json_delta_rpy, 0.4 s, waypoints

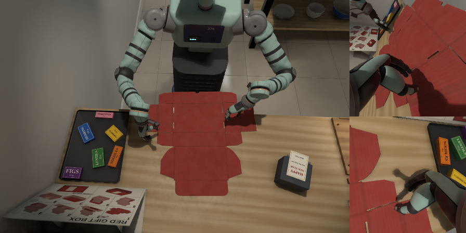R 564 -212 902, -25 50 -83, 57 -61 -54, 44, tips 13 11 104, 18 68 105, 4 68 106. L 452 173 905, 9 12 -99, -35 93 8, 30, tips 13 -18 104, 18 -60 105, 4 -61 105. Base. Camera 961 -50 1924, -43 -6 -90, -8 100 -3

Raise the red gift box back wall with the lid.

{"right": {"position": {"x": 35.9, "y": -2.8, "z": 13.1}, "rotation": {"roll": 20.2, "pitch": 9.3, "yaw": -7.8}, "thumb": {"thumb_x": 0.2, "thumb_y": 0.1, "thumb_z": 0.0}, "index": {"index_x": 0.0, "index_y": -1.0, "index_z": 0.0}, "middle": {"middle_x": 0.0, "middle_y": 0.8, "middle_z": -0.2}}, "left": {"position": {"x": -81.5, "y": -81.6, "z": 1.9}, "rotation": {"roll": -1.4, "pitch": 12.1, "yaw": -2.3}, "thumb": {"thumb_x": -0.5, "thumb_y": 0.0, "thumb_z": 0.0}, "index": {"index_x": 0.3, "index_y": -0.9, "index_z": 0.0}, "middle": {"middle_x": 0.0, "middle_y": 0.4, "middle_z": 0.0}}, "base": {"forward": -0.8, "left": 0.0, "turn_left": 0.0}}
